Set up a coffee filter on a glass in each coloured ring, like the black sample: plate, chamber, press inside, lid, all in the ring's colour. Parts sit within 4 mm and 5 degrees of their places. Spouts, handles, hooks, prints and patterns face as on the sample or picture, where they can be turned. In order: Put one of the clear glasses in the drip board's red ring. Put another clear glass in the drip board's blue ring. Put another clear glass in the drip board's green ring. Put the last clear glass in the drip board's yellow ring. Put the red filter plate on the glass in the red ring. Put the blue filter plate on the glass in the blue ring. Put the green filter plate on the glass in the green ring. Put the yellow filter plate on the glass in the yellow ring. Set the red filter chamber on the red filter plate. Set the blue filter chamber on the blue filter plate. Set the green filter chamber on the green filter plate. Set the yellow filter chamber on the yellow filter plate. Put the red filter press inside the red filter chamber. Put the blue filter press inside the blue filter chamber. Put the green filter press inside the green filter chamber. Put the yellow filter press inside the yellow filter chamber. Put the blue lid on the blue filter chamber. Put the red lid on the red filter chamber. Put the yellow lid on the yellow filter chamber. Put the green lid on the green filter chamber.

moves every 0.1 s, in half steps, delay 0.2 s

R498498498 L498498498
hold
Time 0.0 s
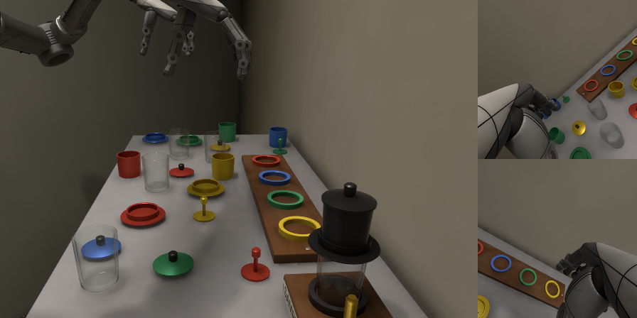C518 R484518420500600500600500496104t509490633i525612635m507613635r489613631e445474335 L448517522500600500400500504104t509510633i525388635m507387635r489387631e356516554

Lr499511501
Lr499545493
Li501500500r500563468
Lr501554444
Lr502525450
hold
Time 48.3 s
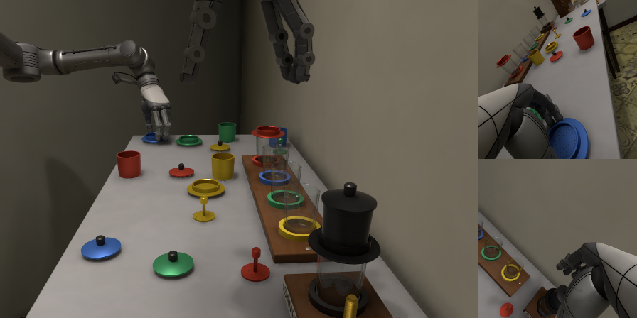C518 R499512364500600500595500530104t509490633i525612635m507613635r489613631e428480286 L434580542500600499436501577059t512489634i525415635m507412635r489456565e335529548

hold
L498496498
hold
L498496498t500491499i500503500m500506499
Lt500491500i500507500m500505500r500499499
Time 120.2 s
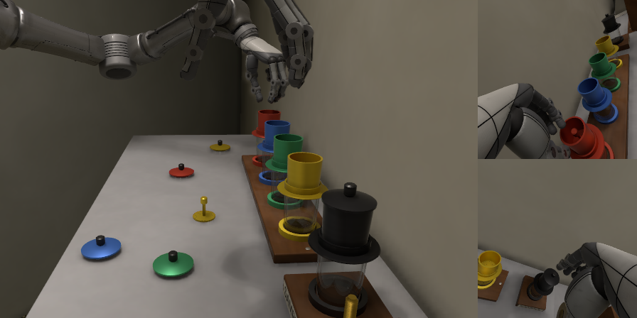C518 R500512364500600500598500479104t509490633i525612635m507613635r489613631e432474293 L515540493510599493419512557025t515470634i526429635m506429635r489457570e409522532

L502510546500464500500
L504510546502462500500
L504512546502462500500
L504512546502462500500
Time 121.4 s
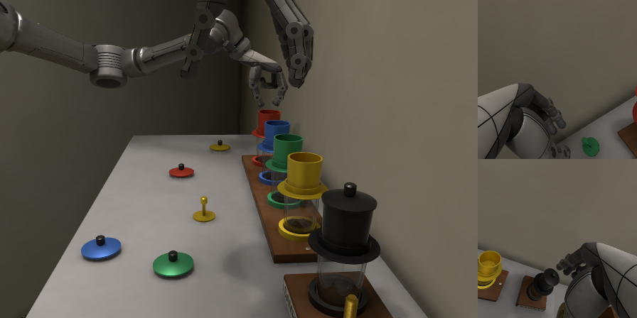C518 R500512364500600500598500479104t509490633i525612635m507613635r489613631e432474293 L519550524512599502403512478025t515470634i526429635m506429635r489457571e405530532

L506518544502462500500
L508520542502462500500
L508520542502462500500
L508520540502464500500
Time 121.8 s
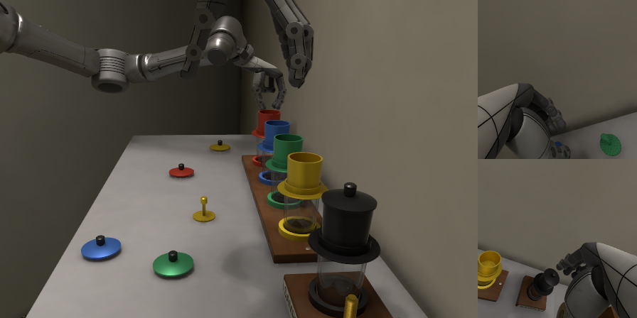C518 R500512364500600500598500479104t509490633i525612635m507613635r489613631e432474293 L521554534510599505413512452025t515470634i526429635m506429635r489457571e408532528

L508520540502464500500
L510522540502462500500
L512524540502462500500
L512526538502462500500
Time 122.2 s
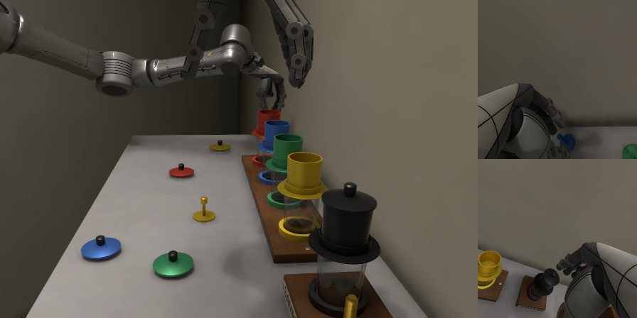C518 R500512364500600500598500479104t509490633i525612635m507613635r489613631e432474293 L523559543508599508429512430025t515470634i526429635m506429635r489457571e414533522

L512526538502462500500
L513526529500466500500
L513524521500472500500
L509518512502480500500
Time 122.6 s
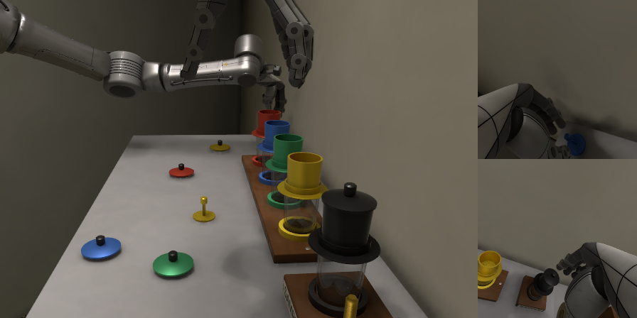C518 R500512364500600500598500479104t509490633i525612635m507613635r489613631e432474293 L525565551506599510449512415025t515470634i526429635m506429635r489457571e420532516

hold
hold
hold
hold
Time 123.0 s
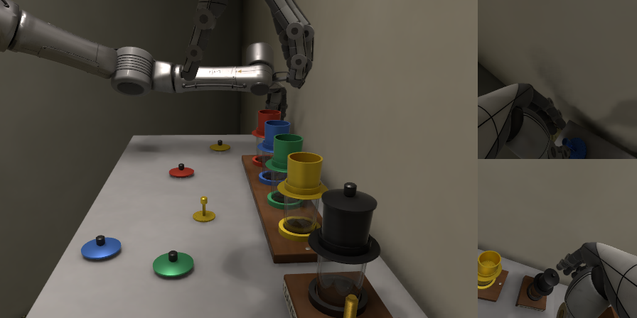C518 R500512364500600500598500479104t509490633i525612635m507613635r489613631e432474293 L528569555504599511462512408025t515470634i526429635m506429635r489457571e427529509

hold
L498506498i500501500m501501500
L498514498t501496500i500504500m501504500
L496518498500498500500
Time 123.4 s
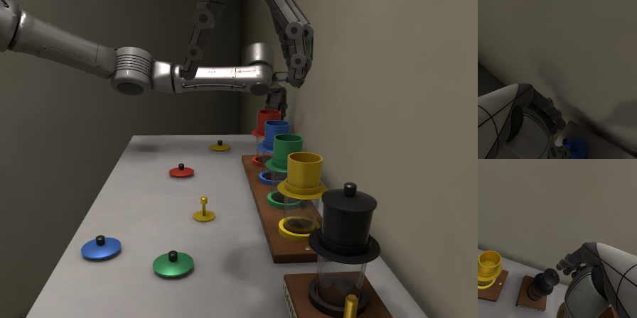C518 R500512364500600500598500479104t509490633i525612635m507613635r489613631e432474293 L528570555504599511462512408025t515470634i526429635m506429635r489457571e427529509

L496516498i500504500m500504500
L496510498t500497500i500505500m500504500
L496504498m500504500
L496500498t500497500i500505500m500505500
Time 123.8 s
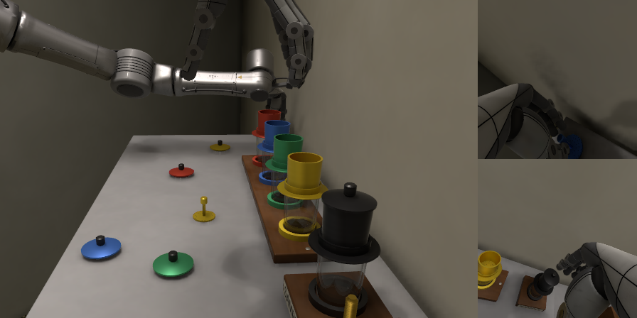C518 R500512364500600500598500479104t509490633i525612635m507613635r489613631e432474293 L528574555504599511463512408015t516466634i526434635m507434635r489457571e427530508

Lt500497500i500505500m500505500
Li500505500m500505500
Lt500497500i500505500m500505500
Lt500501500i500502500m499501500
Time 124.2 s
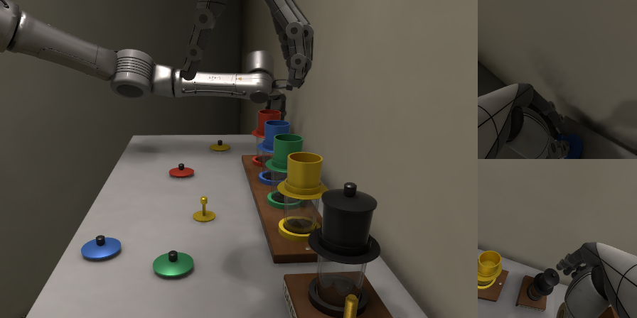C518 R500512364500600500598500479104t509490633i525612635m507613635r489613631e432474293 L528574555504599511463512408007t516463634i526440635m507439636r489457571e427531508

Lt500495499i499501499m499502499
Lt501491497i499502498m499503497r500500497
L496490498t501490497i499503498
L496480496500502500500t500493498i499503499m500503498r500500497
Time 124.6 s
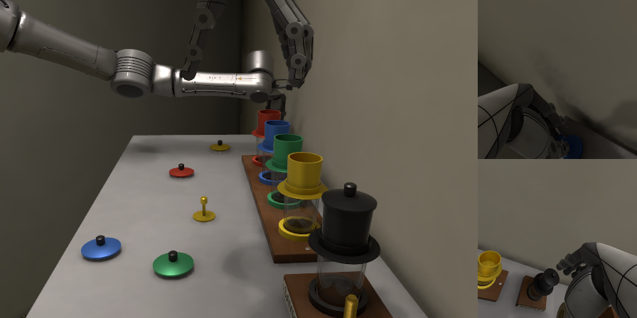C518 R500512364500600500598500479104t509490633i525612635m507613635r489613631e432474293 L528574555504599511463512408005t516463634i526442635m506440635r489457570e428530508

L496460494500506500500t500494499m500504499r500500497
L495440488500512498500t500494499r500500497e493486522
L495418470500518498500t500494498r500500497e487484529
L492406454500522500500t500493498i499504499r500499497e489484527
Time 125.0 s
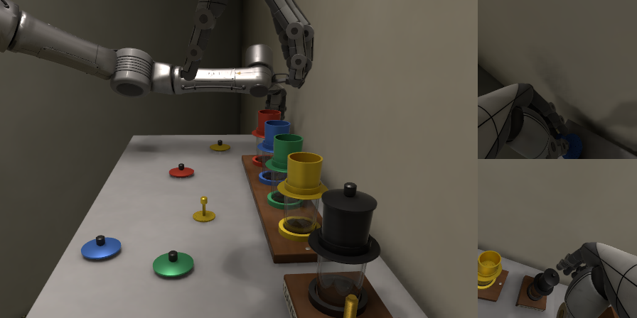C518 R500512364500600500598500479104t509490633i525612635m507613635r489613631e432474293 L528567554505599511459512410004t517462634i525442635m506440635r489457566e426529511

L491406434500524500500t500492498m500505498r500499497e493488518
L490418418500524502500t500491497i499505498r500499497e498490508
L490430406500524502500t500490497r500499498
L492440400500524500500t500490496r500499498
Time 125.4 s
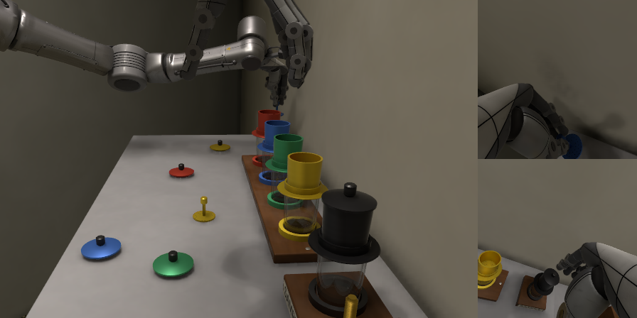C518 R500511364500600500598500479104t509490633i525612635m507613635r489613631e432474293 L526548541507599510444513418004t517462634i525442635m507441635r489456562e422527517

L489450394498524500500t500490497r500498499
L489456390498524502500t499491497m500505497
L489464388498524502500t499491497
L489470386498524500500t499491497i499504499e519502475
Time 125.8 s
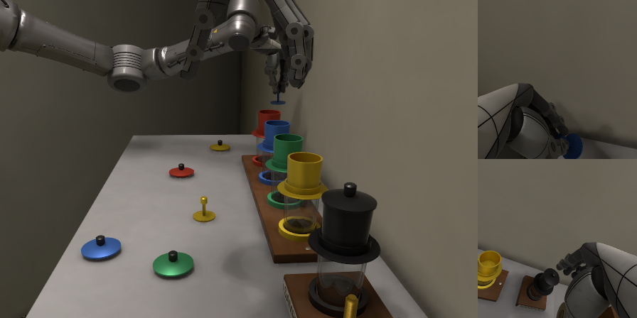C518 R500512364500600500598500479104t509490633i525612635m507613635r489613631e432474293 L524538520509599509431513429004t517462634i525442635m507441635r489454560e423528515

L489474386500524500500t499491497e519502473
L489478384500524502500t499491497e523502467
L489484382498524502500t499491497
L489488384498524502500t499491497
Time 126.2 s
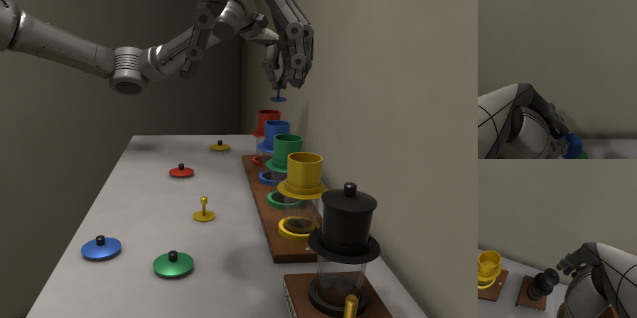C518 R500512364500600500598500479104t509490633i525612635m507613635r489613631e432474293 L523533499510599508421513441003t517461634i526442635m507441635r489453561e425529512

L489492384498526500500t498493498i499503499m500504499
L487498384500524500500t499491497i499504498m500505498
L487506390500522500500t498493498i499503499e518510457
L490510402498522500500t498494498i499502499m499504498e514508463
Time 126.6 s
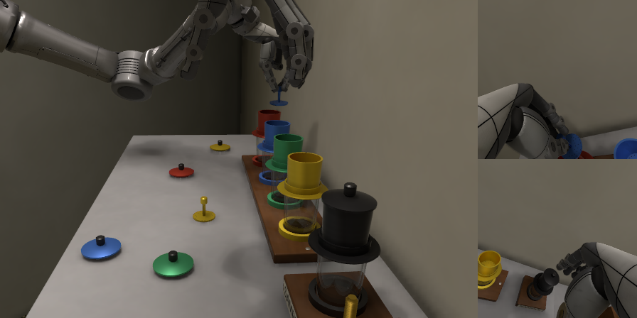C518 R500512364500600500598500479104t509490633i525612635m507613635r489613631e432474293 L520531471511599506410513458004t517461634i526442635m507441635r489453561e431532501

L493516428498518500500t498493498i499503499
L494518456498512500500t498494498i499503499
L495512482t498494498
Lt498494498
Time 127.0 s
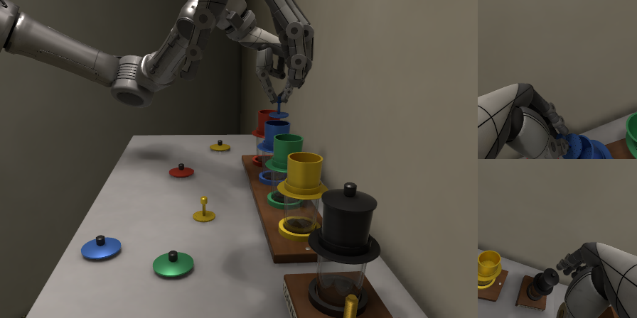C518 R500512364500600500598500479104t509490633i525612635m507613635r489613631e432474293 L519535455512599504406512469004t517462634i525442635m506441635r489453561e432534496

Lt498494498
Lt497494498
Lt497494498
Lt497494498
Lt497494498
L498498502t497494498
Lt497494498
Lt497494498
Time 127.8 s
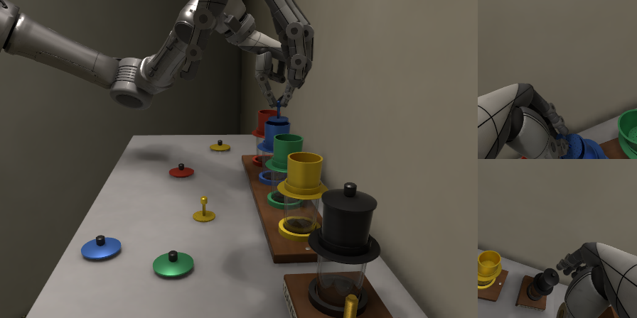C518 R500512364500600500598500479104t509490633i525612635m507613635r489613631e432474293 L519535454512599503405512470004t517462634i525442635m506441635r489453561e432535496

Lt497494498
Lt497494498
L498504500t497494498
L498518500t497494498
L498532502t497494498
L498542502t497494498
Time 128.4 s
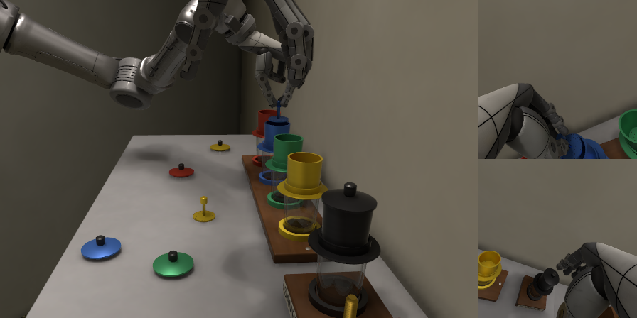C518 R500512364500600500598500479104t509490633i525612635m507613635r489613631e432474293 L519536455512599503405512470004t517462634i525442635m506441635r489453561e431536496

L498540500t497494498
L498534500t497494498
L498520500t497494498
Lt497494498
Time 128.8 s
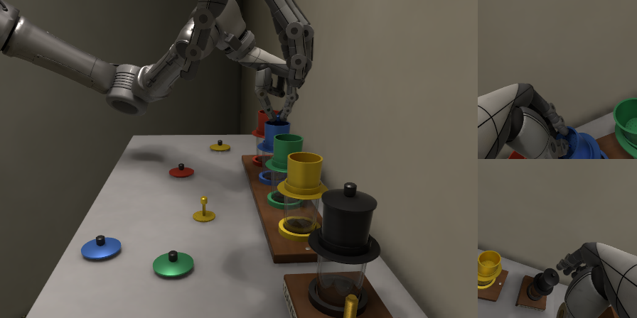C518 R500512364500600500598500479104t509490633i525612635m507613635r489613631e432474293 L519545455512599503405512470004t517462634i525442635m506441635r489453561e428540496

Lt497494498
Lt497494498
Lt497494498
Lt498497499i500501499m500502499
L498498500500498500500t500500501i500501500m500501500
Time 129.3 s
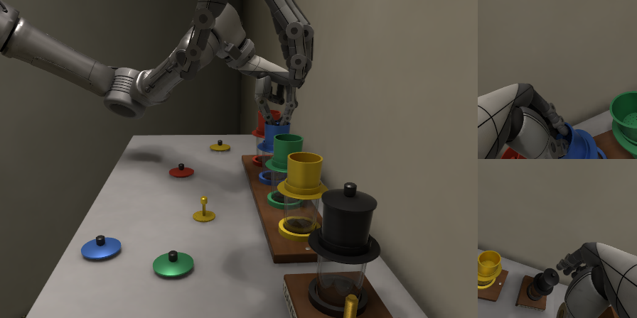C518 R500512364500600500598500479104t509490633i525612635m507613635r489613631e432474293 L519547455512599503405512470004t517462633i525442635m506441635r489453561e428541496

Lt500501500i500499500m500499500
hold
L498496500t500501500i500498500m500498500
L498492500t500502500m500498500
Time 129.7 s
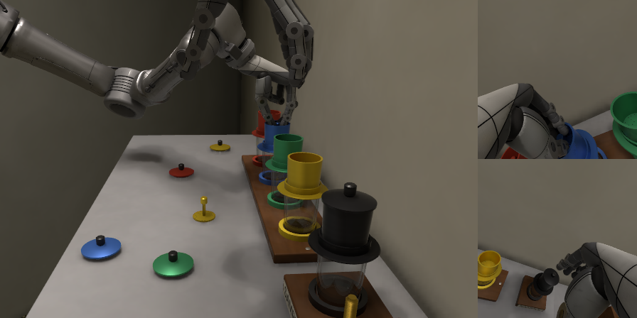C518 R500512364500600500598500479104t509490633i525612635m507613635r489613631e432474293 L519547455512599504406512469006t516463634i526441635m506440635r489453561e428541496

L498482502t499506500i500494500m500494500
L498472502500498500500t499509500i500489500m500489500r500502505
L499464520500496500500t499506500m500491500r500503507
L504460550500492500500r500503507e505474522
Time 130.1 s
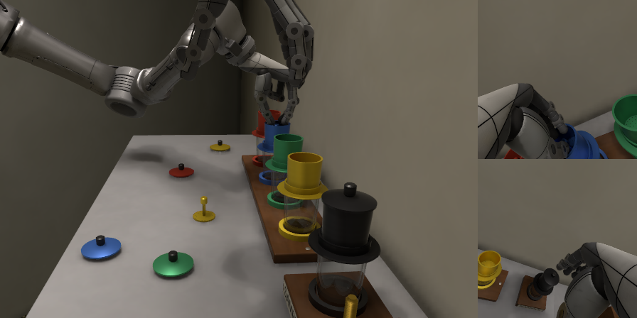C518 R500512364500600500598500479104t509490633i525612635m507613635r489613631e432474293 L519544455512599504406512468018t515468634i526435635m506434635r489454562e429540496

L507464578500490500500t500499500r500501506e500470536
L510472598500488500500
L513482608500488500500
L513492610500488500500r500500501
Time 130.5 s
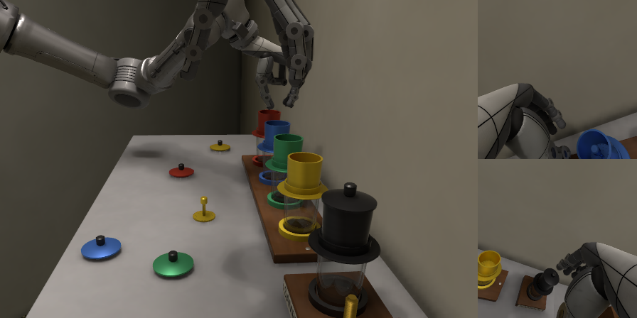C518 R500512364500600500598500479104t509490633i525612635m507613635r489613631e432474293 L521538467511599504408512463026t515471634i526429635m506429635r489457570e429535500

L511502610502488500500
L511514608502488498500
L511528604502486498500e477496533
L510542598500486500500
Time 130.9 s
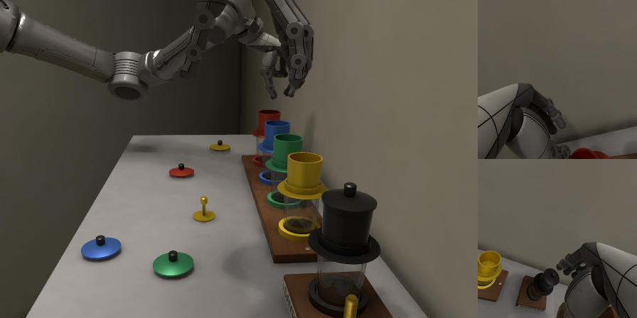C518 R500512364500600500598500479104t509490633i525612635m507613635r489613631e432474293 L524537491510599505411512455025t515470634i526429635m506429635r489457571e425532509

L510556590500488498500
L509574576502488498500
L507586558502488498500
L502592538502488500500
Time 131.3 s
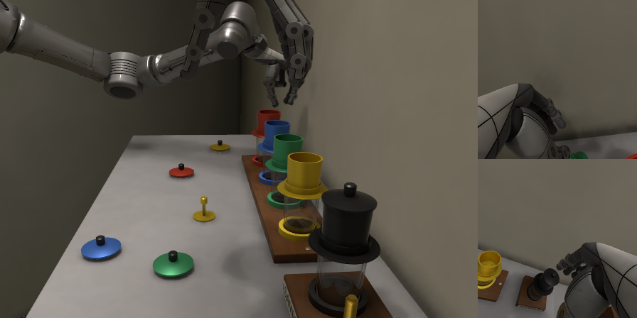C518 R500512364500600500598500479104t509490633i525612635m507613635r489613631e432474293 L527550514510599506417512446025t515470634i526429635m506429635r489457571e419534516

L499582520502488500500
L498560504502492498500
L498534498500496498500
L498512498
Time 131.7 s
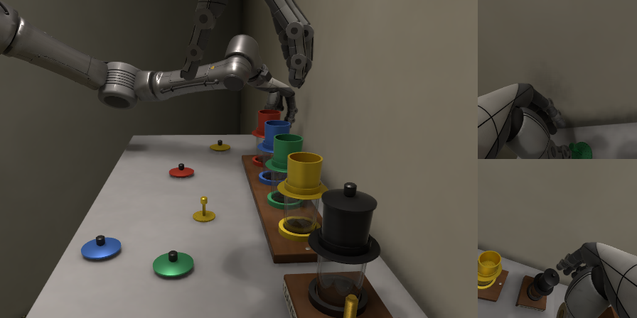C518 R500512364500600500598500479104t509490633i525612635m507613635r489613631e432474293 L528567520509599508421512440025t515470634i526429635m506429635r489457571e416540514

L498500498
hold
hold
hold
hold
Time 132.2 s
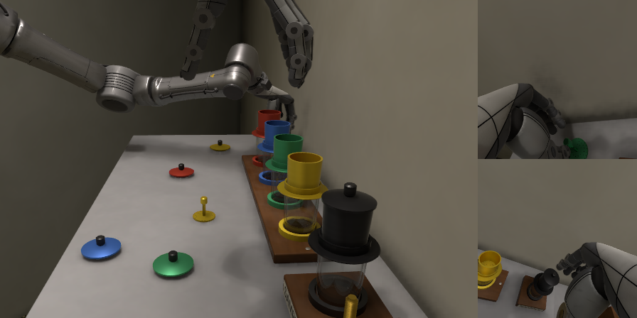C518 R500512364500600500598500479104t509490633i525612635m507613635r489613631e432474293 L528569520509599507421512439025t515470634i526429635m506429635r489457571e416541513

L498496496
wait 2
L498496498
hold
L498498498t500499500i500502500m501501500
L498506498t501496500i500505500m501504500
L500514500i500505500e502500498
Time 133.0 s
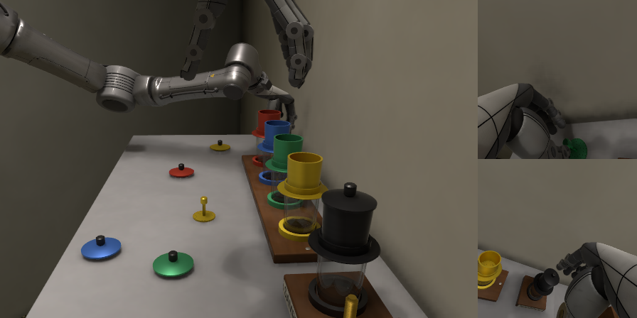C518 R500512364500600500598500479104t509490633i525612635m507613635r489613631e432474293 L528569519510599507421512439025t515470634i526429635m506429635r489457571e416541513

L498518500i500505500m500505500
L498516500t500497500i500505500m500505500
L498512498i500505500m500505500
L498506498t500497500i500506500m500505500
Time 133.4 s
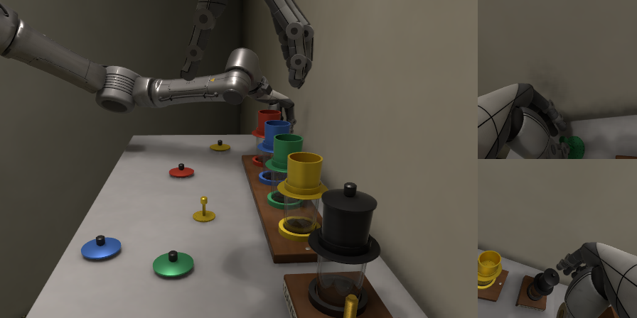C518 R500512364500600500598500479104t509490633i525612635m507613635r489613631e432474293 L528573519509599507421512439014t516466634i526436636m507434635r489457571e416542513

Lt500497500i500506499m500505500
Lt500497500i500506499m500505500
Lt500499500i500501500m500501500
Lt500495498i499501499m499502498r500500499
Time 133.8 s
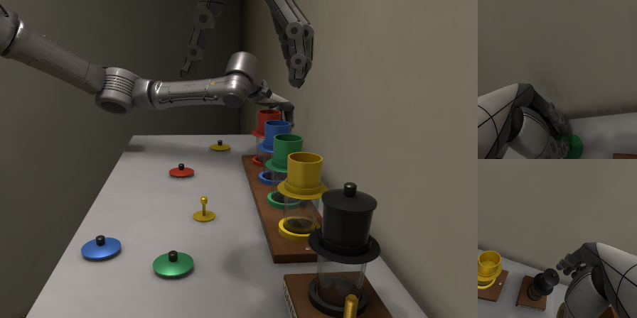C518 R500512364500600500598500479104t509490633i525612635m507613635r489613631e432474293 L528574519510599507421512439006t516464634i526443635m507439636r489457571e416543513

Lt501492498i499502499m499503498r500500497
Lt500493498
Lt500493498i499504499m500504498r500500497
L498490498t500494498r500500497
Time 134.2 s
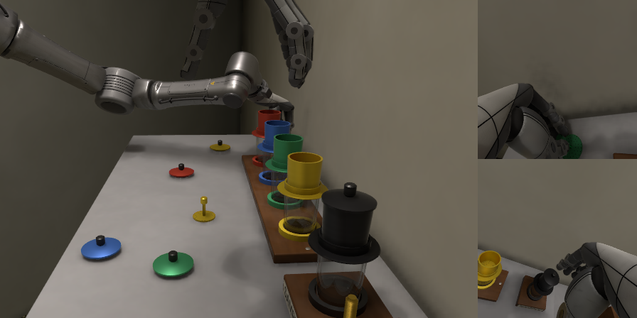C518 R500512364500600500598500479104t509490633i525612635m507613635r489613631e432474293 L528574519509599507421512439005t517462634i526443635m506439635r489457569e416543513

L498478498t500494498r500500497
L498456496500504500500t500494498r500499497
L498436492500508500500t500494498r500499497
L495412484500512500500t500494498r500499497
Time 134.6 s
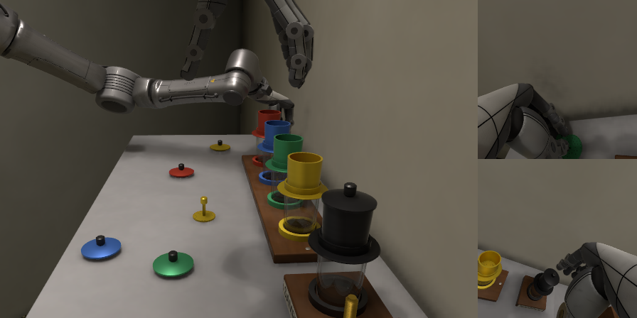C518 R500512364500600500598500479104t509490633i525612635m507613635r489613631e432474293 L528570519510599507421512440004t517462634i525443635m507440635r489456565e416541514

L495396472500514500500t500494499m500504499r500499497
L494394454500514500500t500493498e524458503
L495400440500514500500t500492498r500499498e528460497
L495412426500514500500t500490497i499504499m500505498r500499499
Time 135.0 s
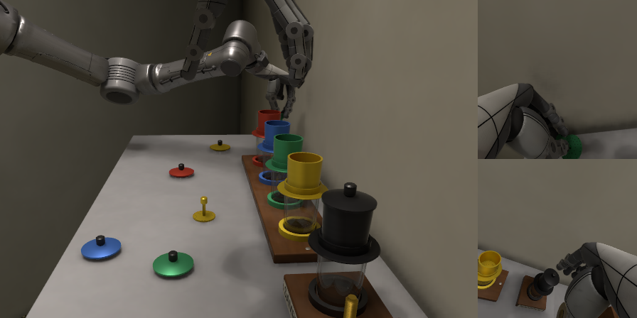C518 R500512364500600500598500479104t509490633i525612635m507613635r489613631e432474293 L528553515511599506416512447004t516462634i525444635m507440635r489455562e418536516

L492424414500514500500t500490497
L492438402500514500500t500490497i499505498m499506497
L491448396500514502500t500490497
L491460392500514502500t500490497
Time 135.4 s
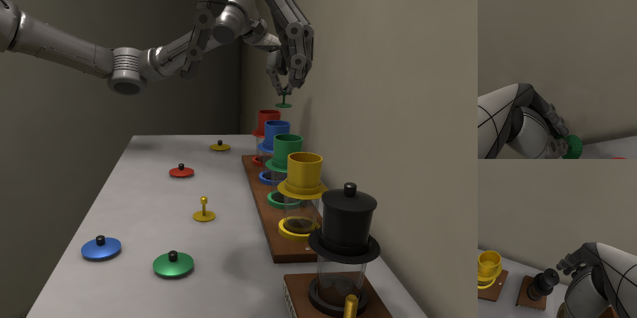C518 R500512364500600500598500479104t509490633i525612635m507613635r489613631e432474293 L526534496512599506411513457004t517462634i525444635m507440635r489454560e425529513

L491470390500514500500t499491498i499503499m500505498e532490457
L489480388500514500500t499493498i499502499
L489486386498514500500t499492498i499503499
L489494386498514500500t499493498
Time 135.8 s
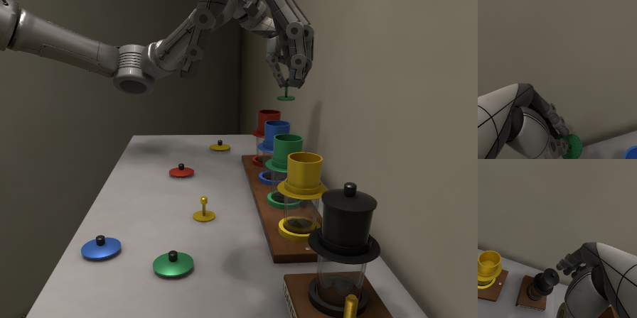C518 R500512364500600500598500479104t509490633i525612635m507613635r489613631e432474293 L525527473512599505407513466003t517462634i525444635m507440635r489454560e432527503

L491500386500516500500t499493498i500503499m500505498
L491508388500516502500t499493498
L491512388500514500500t498493498e521504441
L489522394498512500500t498493498e516506445
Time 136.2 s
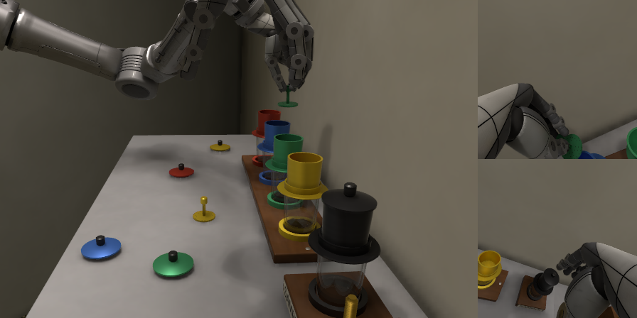C518 R500512364500600500598500479104t509490633i525612635m507613635r489613631e432474293 L523528448512599503403512477004t517462634i526444635m507440635r489454560e437529491

L490526406498512500500t498492497
L493528432498510500500t499491497i499503499m500506497
L494526460500508500500t499491497
L497516484t499490497i498504499
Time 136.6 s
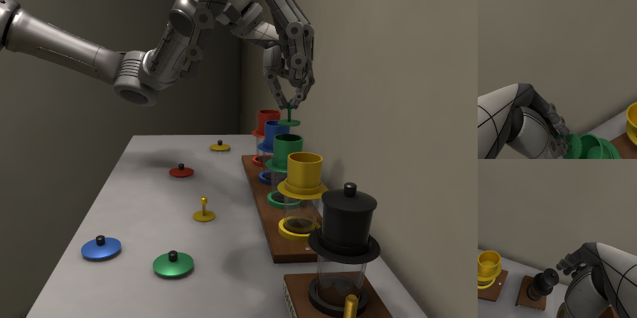C518 R500512364500600500598500479104t509490633i525612635m507613635r489613631e432474293 L522533428512599502402512485003t517462634i526444635m507440635r489454560e439531481

Lt499490497
Lt499490497m499507497
Lt499490497
Lt498493498i500502499m499505498
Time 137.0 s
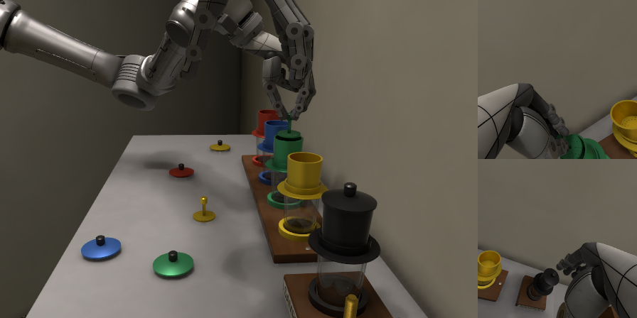C518 R500512364500600500598500479104t509490633i525612635m507613635r489613631e432474293 L522536426512599502402512487003t517462634i525444635m507440635r489454560e439532480

Lt498493498
L496498504t498493498
Lt498493498
Lt498493498
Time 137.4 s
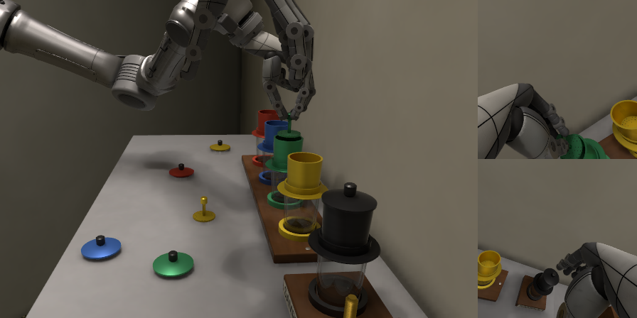C518 R500512364500600500598500479104t509490633i525612635m507613635r489613631e432474293 L522536426512599502402512487004t517462634i526444635m506440635r489454560e439532480

Lt498492498
Lt498492498i499503499
Lt498492498
L498504502t498492498
L500518502t498492497
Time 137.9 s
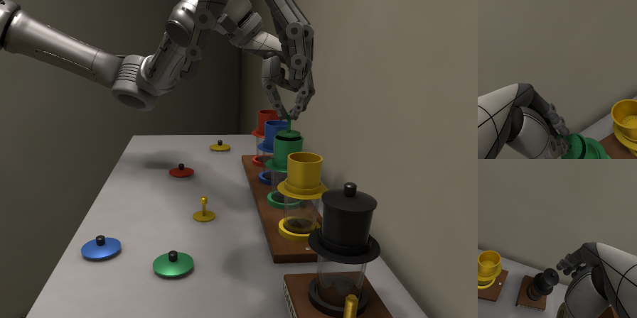C518 R500512364500600500598500479104t509490633i525612635m507613635r489613631e432474293 L521536426512599502402512487003t517462634i526444635m506440635r489454560e439532480

L500532502t497491497m500506498
L500540500t497491497
L500540500t497491497m500506497
L498532500t497491497
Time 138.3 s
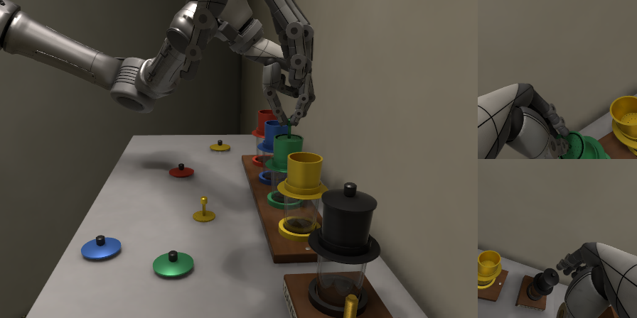C518 R500512364500600500598500479104t509490633i525612635m507613635r489613631e432474293 L522541427512599502402512487003t517462634i526444635m506440636r489454560e437535481

L496522500t497491497i499504499
Lt497491497
Lt497490497
Lt497490497
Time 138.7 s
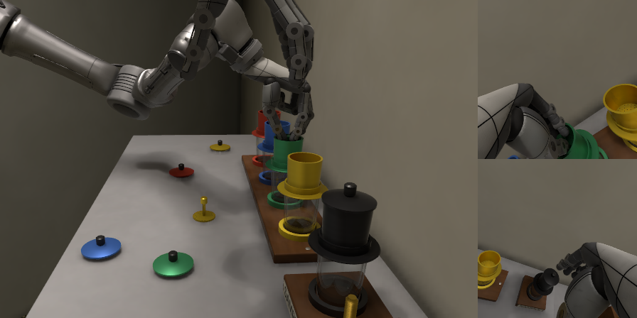C518 R500512364500600500598500479104t509490633i525612635m507613635r489613631e432474293 L522547426512599502402512487003t517462634i526444635m507440635r489454560e435538481

Lt497490496
R494492496 L498498502t498495498i499502499m500503498
R486482491 L498498502500498500500t500501500i500501500m500501500
R471480477 Li500499500m500499500
